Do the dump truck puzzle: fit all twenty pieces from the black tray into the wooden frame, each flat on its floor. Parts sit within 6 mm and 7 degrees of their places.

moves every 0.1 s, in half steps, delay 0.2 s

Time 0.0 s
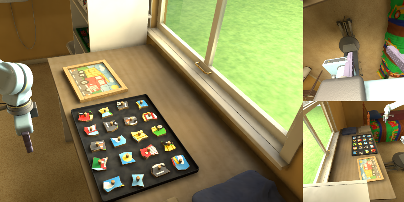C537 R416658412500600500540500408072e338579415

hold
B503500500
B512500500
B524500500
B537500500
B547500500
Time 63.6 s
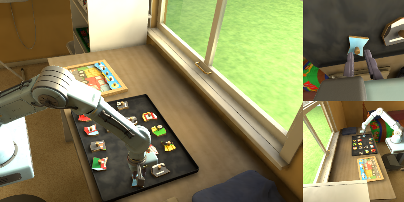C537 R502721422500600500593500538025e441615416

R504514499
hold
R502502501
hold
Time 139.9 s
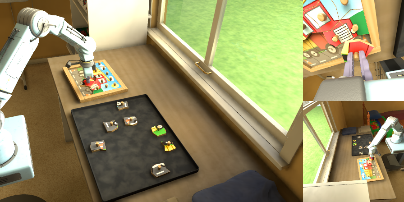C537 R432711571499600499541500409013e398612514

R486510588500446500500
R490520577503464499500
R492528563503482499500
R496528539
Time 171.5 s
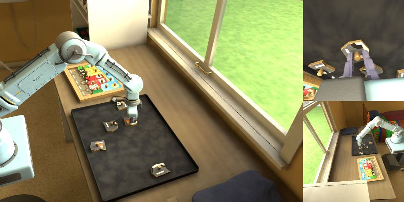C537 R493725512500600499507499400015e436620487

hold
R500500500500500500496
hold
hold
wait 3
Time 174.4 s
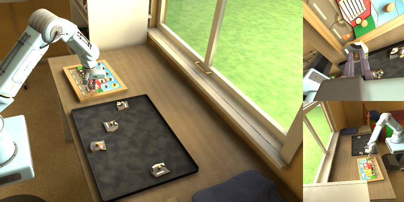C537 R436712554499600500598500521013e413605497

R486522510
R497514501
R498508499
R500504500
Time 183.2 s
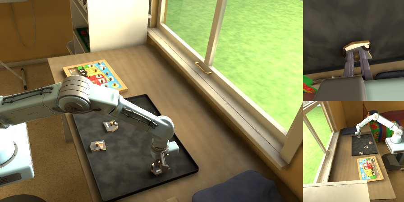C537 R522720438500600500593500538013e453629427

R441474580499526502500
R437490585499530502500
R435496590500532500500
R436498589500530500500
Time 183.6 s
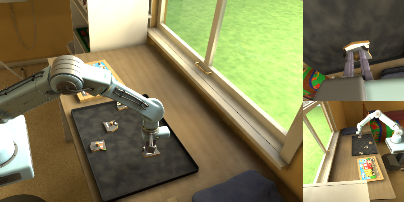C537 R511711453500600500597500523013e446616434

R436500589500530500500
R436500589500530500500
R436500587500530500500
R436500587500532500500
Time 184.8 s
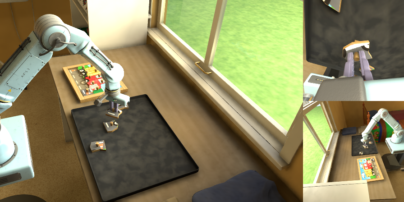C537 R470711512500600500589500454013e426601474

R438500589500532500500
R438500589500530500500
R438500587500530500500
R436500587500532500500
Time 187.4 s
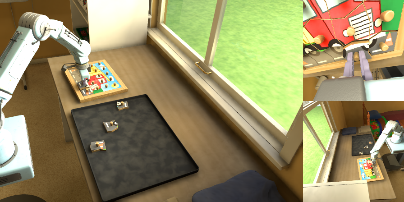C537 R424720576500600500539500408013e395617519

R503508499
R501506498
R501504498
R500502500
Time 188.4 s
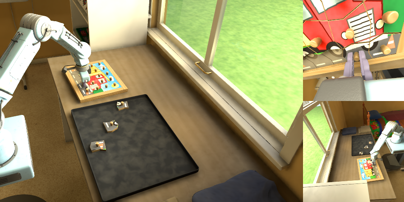C537 R424723575500600500538500408014e395618520

R500496500
R499490502
R499482502
R499472502
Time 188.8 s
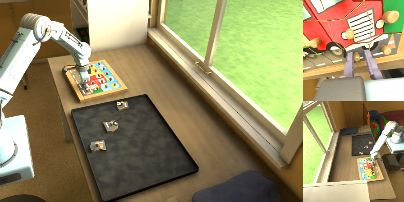C537 R424723575500600500538500408025e395618520

R513462494500498500500
R535456478500492500500
R558462462500478500500
R572476452500460500500
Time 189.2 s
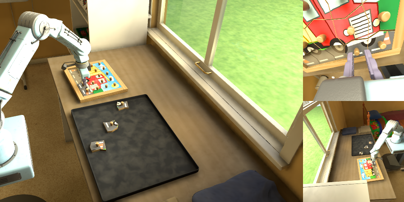C537 R425717575500600500539500408025e395615518

R576490447500446500500
R579496444500440500500
R577498445500440500500
R579500445500438500500
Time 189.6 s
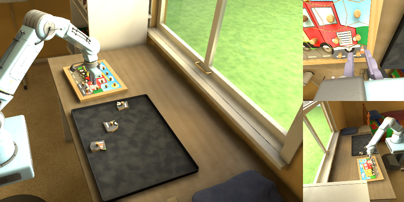C537 R440711565500600500562500422025e405611509

R578502447500440500500
R579502446500440500500
R579504446500442500500
R578510447500450500500
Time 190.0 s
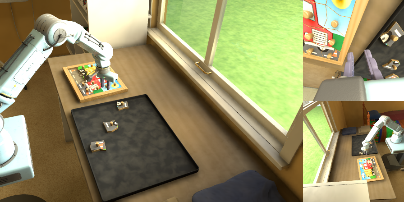C537 R457711553500600500591500458025e418611500

R569520455500464500500
R553530465500480500500
R535532478
R516530490
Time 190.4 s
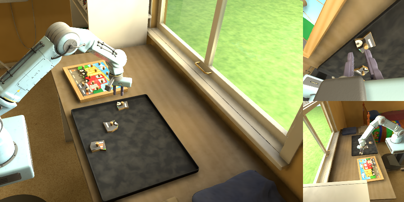C537 R473714542500600500600500493025e429615491

R503520497
R500510500
hold
R499500502
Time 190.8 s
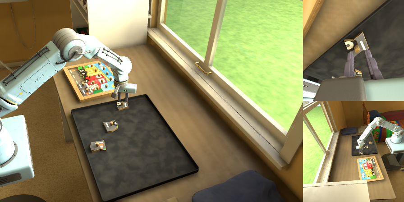C537 R478720539500600500600500496025e433620490

hold
hold
R499504502500498500500
R499510504
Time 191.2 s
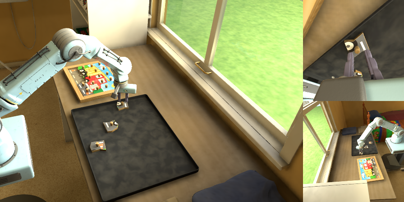C537 R478720539500600500600500496025e433620490

R499518504
R501522503
R504520501
R504514499
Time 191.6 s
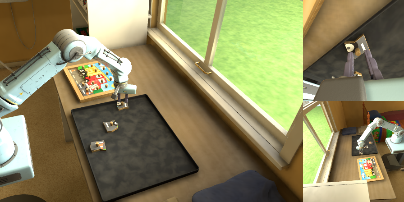C537 R478722540500600500600500497025e434621491

hold
hold
hold
R500500500500500500485
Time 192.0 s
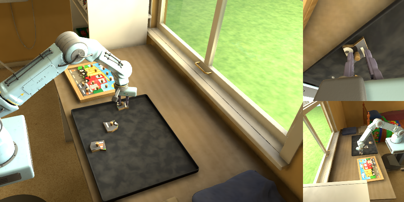C537 R478725540500600500600500497025e435623492

hold
hold
hold
hold
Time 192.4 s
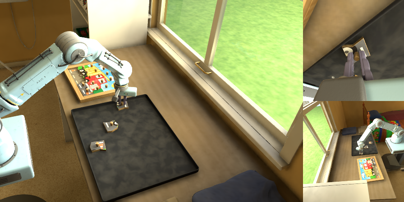C537 R478725540500600500600500497013e435623492

R500502500500500500496
hold
hold
R500484500
R497464501500502500500
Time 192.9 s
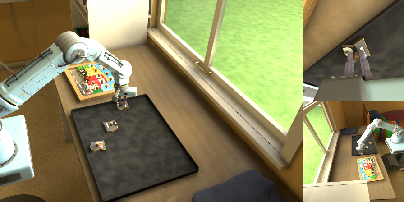C537 R478725540500600500600500497013e435623492

R484444512500512500500
R471440524500526500500
R460454531500544500500
R457474536500558500500
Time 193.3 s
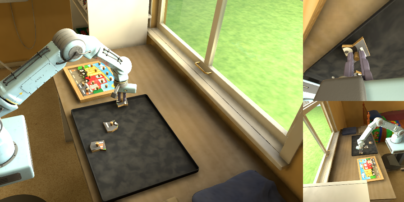C537 R477718541500600500600500493013e432619491

R459488537500562500500
R459494535500564500500
R460498533500564500500
R459500535499564502500
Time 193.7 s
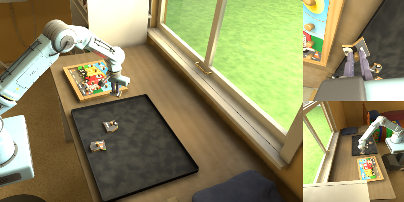C537 R468711548500600500589500455013e423614497

R462500534499564502500
R462500532500564500500
R462500532500564500500
R462500534500566500500
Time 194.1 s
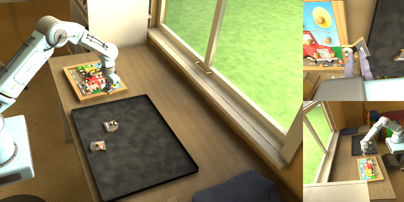C537 R459711557500600500553500415013e413613506

R462500534500564500500
R462500532500564500500
R463500530500564500500
R463500530500564500500
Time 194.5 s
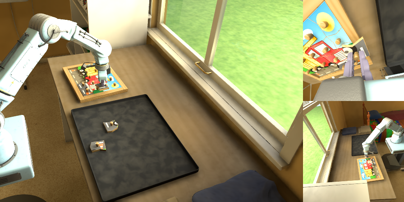C537 R450711564500600500506500400013e404614513

R463500530500564500500
R461500529500564500500
R461500529500564500500
R462500528502564501500
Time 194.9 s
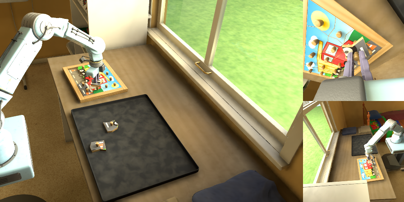C537 R443711570500600500464500407013e397615517

R461502529502566501500
R461502529500564500500
R456504532499562502500
R448508536500560500500
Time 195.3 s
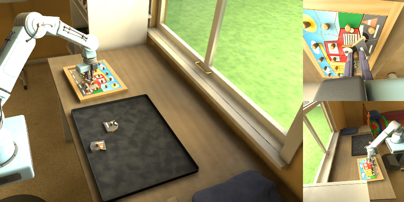C537 R433711577501600501420501439013e385618524

R448518538500544500500
R454524533500522500500
R470526520500510500500
R486522510
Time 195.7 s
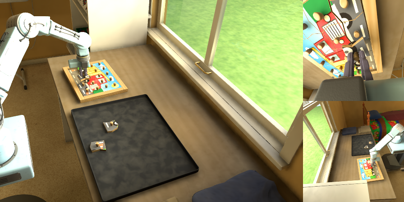C537 R424713584501600500404501471013e378622528

R497516503
R500508500
R500502500
hold
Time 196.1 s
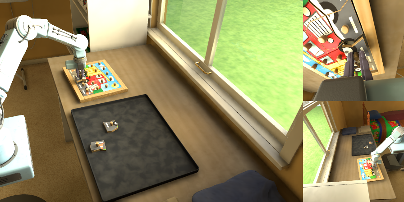C537 R420718587501600500403501475013e375626530

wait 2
R498502499
R494504498
R494506498
R498508499
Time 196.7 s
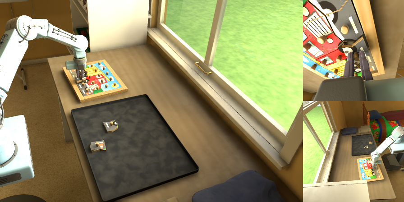C537 R420718587501600500403501475013e375626531

R500510500498500499500
R500510500
R500510500
R501510498
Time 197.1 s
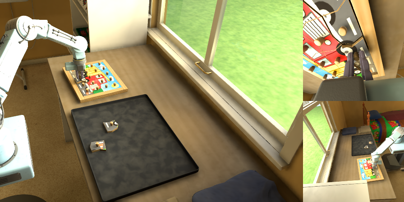C537 R419720586501600500403501475013e375627531

R501510496
R501508498
hold
hold
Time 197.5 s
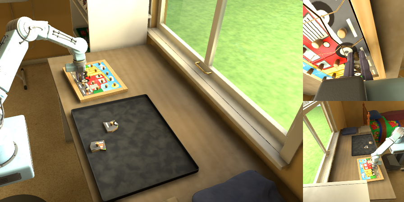C537 R419722586501600500403501475013e375628532

R500502500500500500512
hold
hold
hold
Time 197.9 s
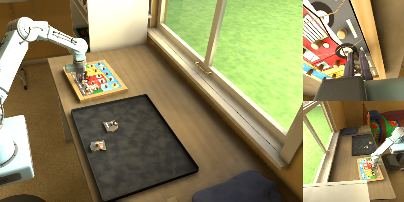C537 R419723586501600500403501475014e375628532

hold
R502494501
R504486501
R504472499
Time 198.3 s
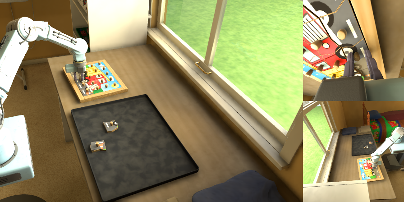C537 R419723586501600500403501475025e375628532

R506462494
R519456466
R539460439
R552472418
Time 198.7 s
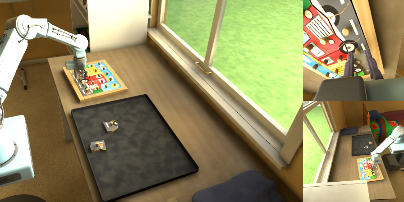C537 R420716585501600500403501475025e375625530

R556488411500498500500
R560496406
R559498408
R557500407499500502500
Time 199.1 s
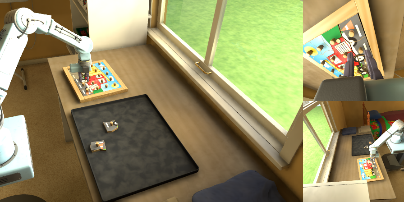C537 R432711567501600500403501474025e380614522

R558500405
R557500407500498500500
R559500410
R559500408
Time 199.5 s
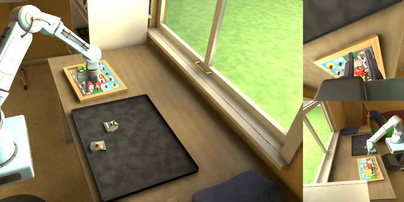C537 R445711546500600500403500474025e390608514

R559500410
R557500407
R559502408499498502500
R559504410
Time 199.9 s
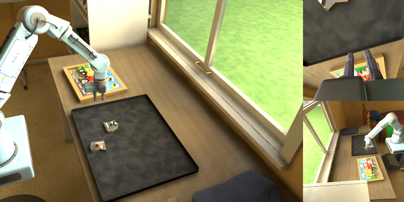C537 R457711526501600500404501473025e400604505

R555510413
R547522425
R536534442
R521536467
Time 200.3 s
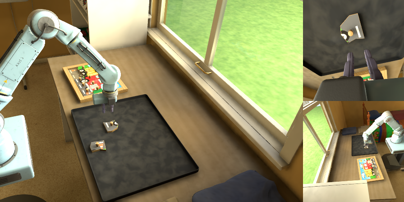C537 R470713506500600500404500472025e411603496

R508530488
R503516499
hold
hold
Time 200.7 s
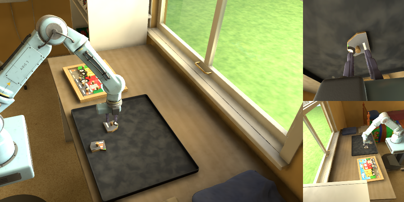C537 R474720500499600500404499472025e419607493

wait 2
R498504499501500498500
R497510497
R497516497
R498522499
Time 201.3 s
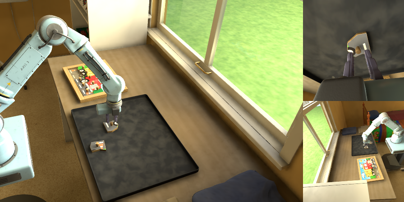C537 R473721500500600500404500472025e420608494

R498520499
R496514499
hold
hold
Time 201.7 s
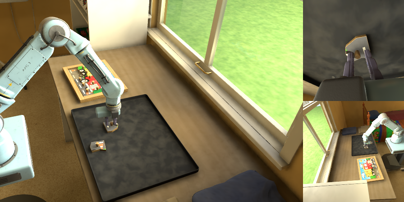C537 R473724500500600500404500472025e421609494

hold
R500500500500498500485
hold
hold
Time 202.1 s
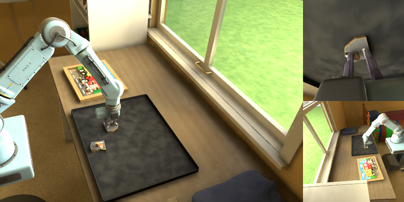C537 R473725500500600500404500472025e421610494

hold
hold
hold
R500500500500500500496
hold
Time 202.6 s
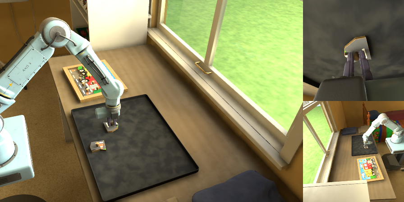C537 R473725500500600500404501472013e421610494

hold
hold
R500484500
R497464503
R487446521
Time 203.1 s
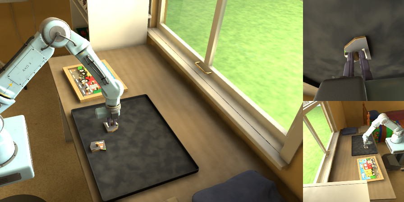C537 R473725500500600500404500472013e421610494

R474442542
R460454565
R451472579
R449488586500498500500
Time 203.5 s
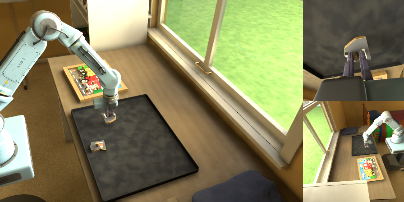C537 R469714506501600500404501472013e414604495

R446496588
R446500590
R446500590500498500500
R446500590
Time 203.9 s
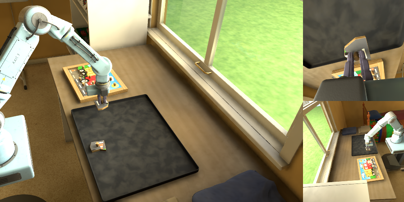C537 R457711525501600500404501471013e403603502

R446500588
R446500588500498500500
R446500588
R446500588
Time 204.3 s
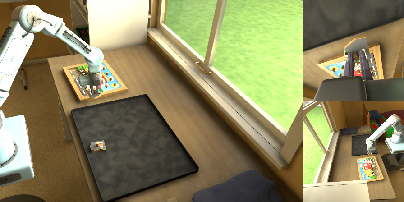C537 R445711545501600500405501470013e393606511

R448500590502498501500
R446500590
R446500588500498500500
R446500590
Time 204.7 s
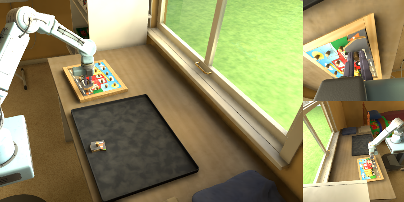C537 R434711564501600500405501468013e384611519

R448500588500498500500
R449504586
R450510583502498501500
R456520572
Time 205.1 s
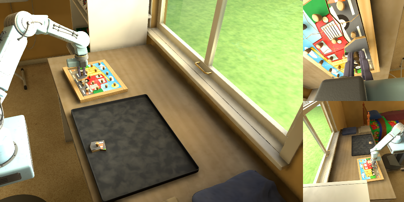C537 R422711584501600500406501467013e377620527

R468526555
R481526532
R494524513
R499514502
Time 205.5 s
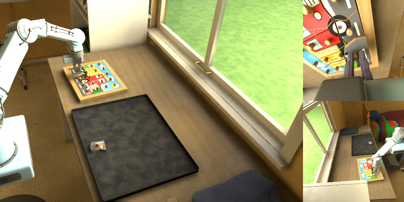C537 R413716598500600500406500467013e374631533

R500508500
hold
hold
hold
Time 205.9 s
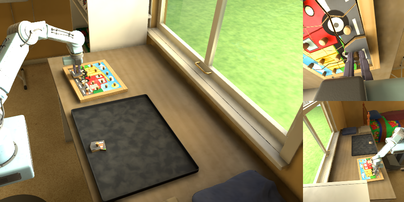C537 R413719599500600501406501467013e374634534

hold
R501502503498500499500
R501504503
R501508503
R499508502
R499510502
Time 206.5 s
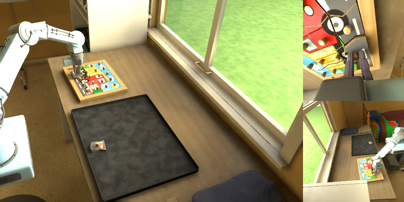C537 R413719599501600500406500467013e374635535

R500508500
R501508498
R501510496
R501508496
